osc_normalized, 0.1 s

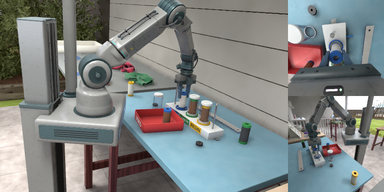R 475 370 114, 0 1 -100, 89 45 0, 38. Base. Camera 240 -913 557, 1 94 -34, 100 1 7

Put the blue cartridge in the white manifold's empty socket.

[0.000, 0.001, 0.036, -0.002, 0.001, 0.005, 0.48, 0.000, 0.000, 0.000]
